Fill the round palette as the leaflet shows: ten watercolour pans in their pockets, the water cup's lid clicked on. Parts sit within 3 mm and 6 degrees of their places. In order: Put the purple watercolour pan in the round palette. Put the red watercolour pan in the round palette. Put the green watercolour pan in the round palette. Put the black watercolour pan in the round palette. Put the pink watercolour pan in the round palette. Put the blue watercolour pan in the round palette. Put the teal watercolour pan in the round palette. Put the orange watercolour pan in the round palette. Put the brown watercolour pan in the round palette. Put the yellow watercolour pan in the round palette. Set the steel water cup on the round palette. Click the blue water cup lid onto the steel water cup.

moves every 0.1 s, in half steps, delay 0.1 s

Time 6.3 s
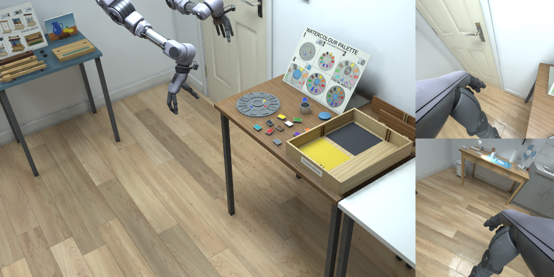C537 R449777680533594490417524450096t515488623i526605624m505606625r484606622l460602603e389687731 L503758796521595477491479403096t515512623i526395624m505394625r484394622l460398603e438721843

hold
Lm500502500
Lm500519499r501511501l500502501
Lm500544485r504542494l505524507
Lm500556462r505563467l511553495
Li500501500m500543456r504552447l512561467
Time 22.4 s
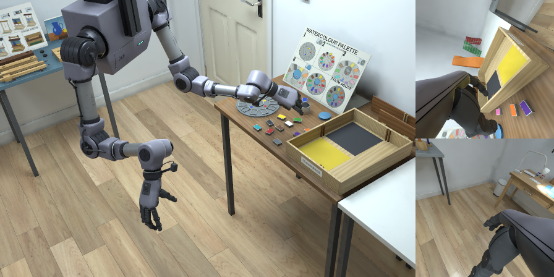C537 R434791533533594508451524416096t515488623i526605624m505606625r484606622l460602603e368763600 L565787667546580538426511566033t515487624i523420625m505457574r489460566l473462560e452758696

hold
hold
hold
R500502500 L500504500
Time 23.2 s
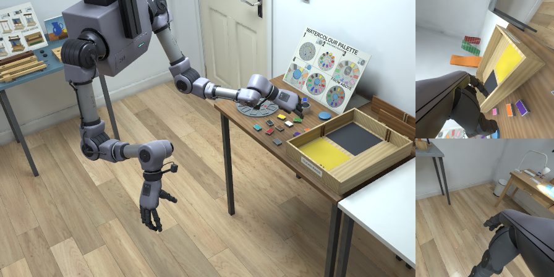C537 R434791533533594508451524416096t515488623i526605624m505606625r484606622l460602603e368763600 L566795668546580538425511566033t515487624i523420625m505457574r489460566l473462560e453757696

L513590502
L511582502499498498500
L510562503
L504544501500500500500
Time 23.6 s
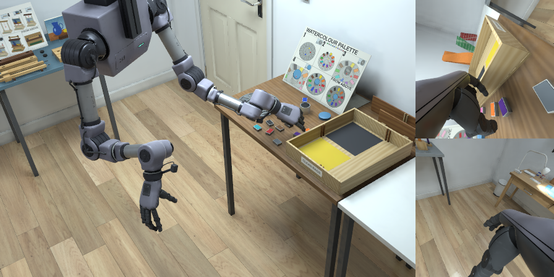C537 R434791533533594508451524416096t515488623i526605624m505606625r484606622l460602603e368763600 L569811668545580539424511565033t515487624i523420625m505457574r489460566l473462560e458755697

L504524501
L503512501
hold
L500502500
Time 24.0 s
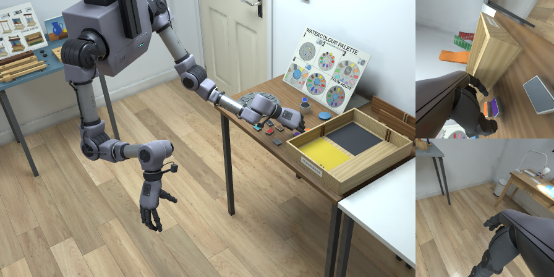C537 R434791533533594508451524416096t515488623i526605624m505606625r484606622l460602603e368763600 L569814668545580539425511565033t515487624i523420625m505457574r489460566l473462560e460755697

hold
hold
hold
L500512500t500497500i500502500
L500522500t500494500i500505500
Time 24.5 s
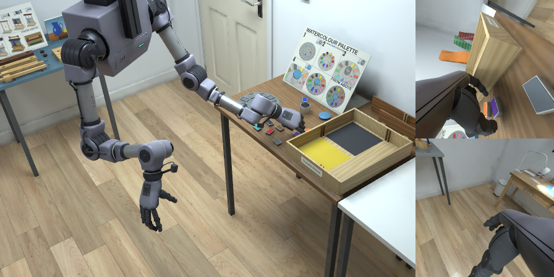C537 R434791533533594508451524416096t515488623i526605624m505606625r484606622l460602603e368763600 L569815668545580539425511565033t515487624i523421625m505457574r489460566l473462560e460754697

L500522500
L499514498t500495500i500505500
L499508498t500496500i500504500
Li500504500
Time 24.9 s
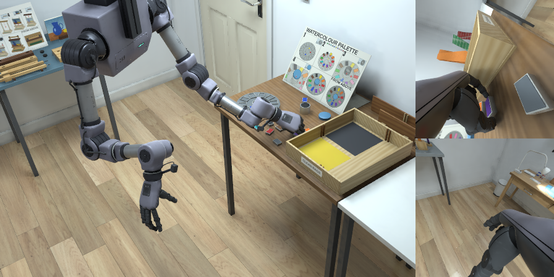C537 R434791533533594508451524416096t515488623i526605624m505606625r484606622l460602603e368763600 L569819668545580539425511565024t515480624i523427625m505457574r489460566l473462560e462754697

Lt500496500i500504500
Lt500496500i500504500
Lt500496500i500504500
Lt500498500i500502500
Lt501494499i500506499m500500498r500500498l500500498
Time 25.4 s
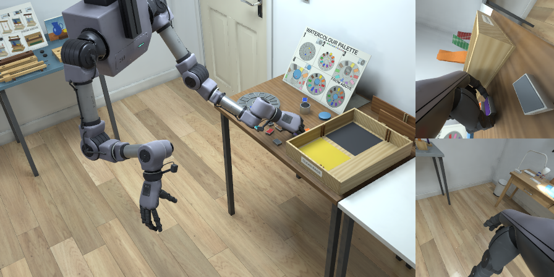C537 R434791533533594508451524416096t515488623i526605624m505606625r484606622l460602603e368763600 L569819668545580539425511565019t515478625i523430626m505457574r489460566l473462560e462754697

L500496500t501493498m500500497r500500497
L501484502t501491498i499508498m500500497l500500497
L499472503500502500500m500500497r500500497
L490468514500510500500m500500497r500500497l500500498
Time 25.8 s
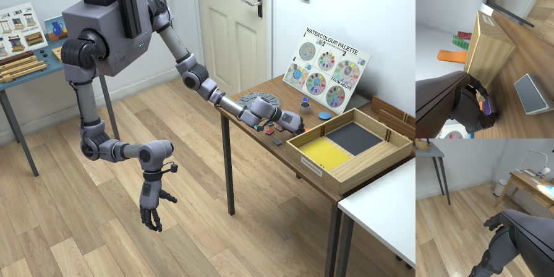C537 R434791533533594508451524416096t515488623i526605624m505606625r484606622l460602603e368763600 L569817668545580539425511565018t515476624i522430626m505456571r489460563l473462557e460754697

L477472527502522499500m500500497l500500498
L462476549502530499500m500500497r500500497l500500498
L450478559500536500500
L444482565500538500500m500500497r500499498l500499498
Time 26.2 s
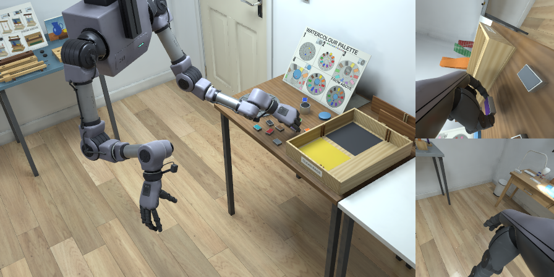C537 R434791533533594508451524416096t515488623i526605624m505606625r484606622l460602603e368763599 L564811675551580531436511576018t515477624i522431626m505456568r489460560l473462555e449761708

L443486568500538500500
L443490568500538500500
L445494567500538500500m500499499r500499499l500499499
L447496567501538502500
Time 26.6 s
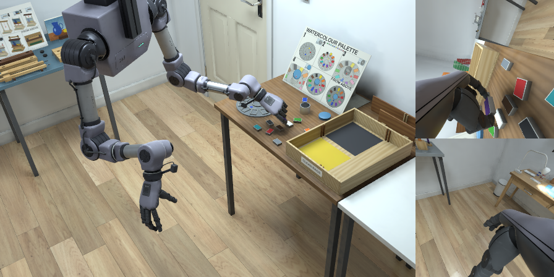C537 R434791533533594508451524416096t515488623i526605624m505606625r484606622l460602603e368763599 L552808687559579516459512591018t515477624i522431626m505456565r488459558l473461553e439763731

L445500569501540502500
L447502569501540502500
L446504571499538503500
L446506571498538501500
